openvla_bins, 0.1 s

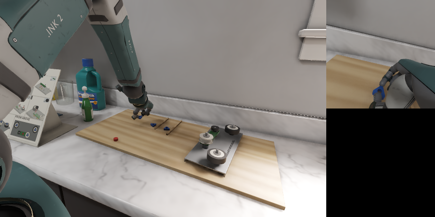R -109 43 815, -35 73 59, 68 -23 70, 10, tips 18 28 106, 18 63 108, 6 43 67. Base. Camera 362, 3 -94 -34

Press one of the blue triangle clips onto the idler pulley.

135 116 119 128 131 129 19 128 128 128 128 128 128 128 128 128 128 128 128
